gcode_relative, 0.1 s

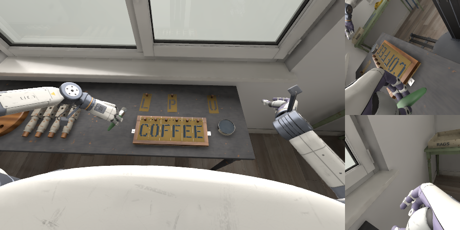R 498 -400 957, 74 20 -64, 26 -96 0, 21, tips 15 22 124, 15 72 125, 6 43 74, -10 40 66, -22 39 60. L 404 314 843, 16 -3 -99, 23 97 1, 14, tips 15 -31 124, 24 -60 126, 5 -61 125, -10 -43 56, -22 -42 51. Base. Head 4 60. Camera 117 5 1439, 50 4 -87, 7 -100 0

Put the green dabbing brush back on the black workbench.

T1 G91 G1 X0.0 Y0.0 Z0.0 A0.0 B0.0 C0.0 S20.7
T2 G91 G1 X0.3 Y2.1 Z-8.0 A-0.3 B-0.8 C-1.1 S0.4
